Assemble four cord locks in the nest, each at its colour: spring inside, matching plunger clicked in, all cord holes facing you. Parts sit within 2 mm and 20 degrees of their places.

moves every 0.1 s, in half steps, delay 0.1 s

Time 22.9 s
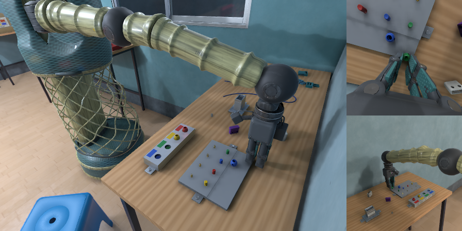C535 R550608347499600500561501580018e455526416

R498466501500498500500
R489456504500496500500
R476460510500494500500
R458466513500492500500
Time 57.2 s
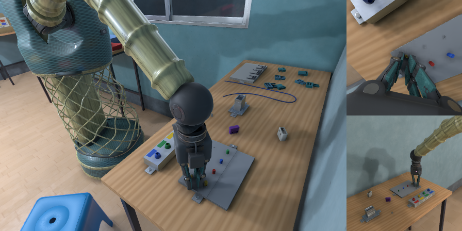C535 R503608332499600500599501514015e432481401

R501498502
hold
hold
hold
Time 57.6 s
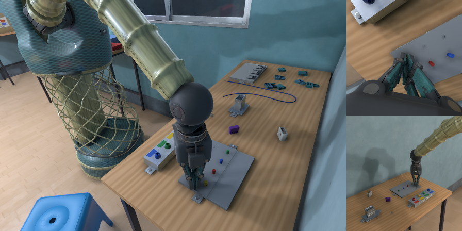C535 R502608332499600500599501514004e432481401

R498482501
R499464503
R494454507500490500500
R488458513499478503500
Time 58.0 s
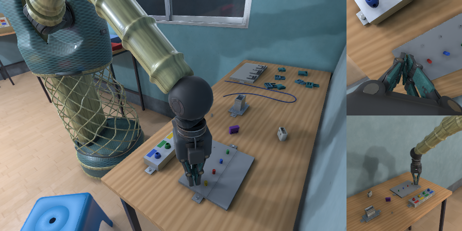C535 R502603332500600500599500515004e432478402

R480466519500470500500e470460495
R472474526500464500500e461458490
R461482533500462500500
R457488537501462502500
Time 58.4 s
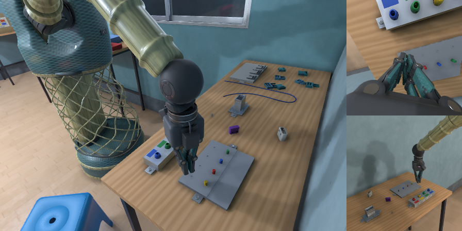C535 R497597336500600499592501538004e425469401

R454496540501462502500
R454500540501462502500
R457502537500464500500
R462502535500464500500
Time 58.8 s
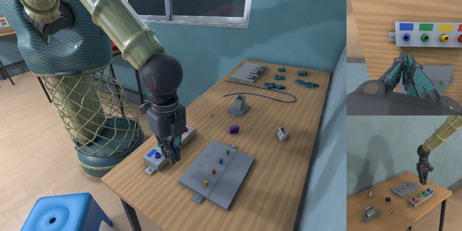C535 R487596345499600499578501563004e416460400

R469504530501466502500
R477508522501472502500
R487510512500484500500
R496510506
